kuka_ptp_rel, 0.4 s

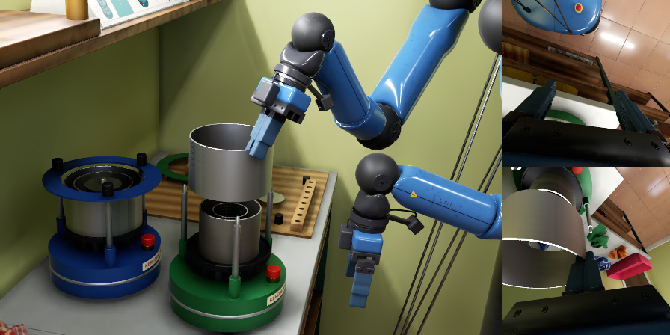R joints -50 38 100 -5 -109 7, 481 229 349, 38 31 -87, -64 77 0, 4. L joints 6 -25 135 0 -106 -6, 281 235 100, 6 0 -100, 0 100 0, 94. Torso joints 731. Base. Camera 429 1271 719, 5 -93 -36, -100 -8 5

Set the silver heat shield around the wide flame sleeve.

R: PTP_REL {A1 -0.45, A2 -0.89, A3 0.11, A4 0.07, A5 0.76, A6 0.35}
R: GRIP(0.2)
L: PTP_REL {A1 0.16, A2 -0.09, A3 0.06, A4 0.04, A5 0.06, A6 -0.15}
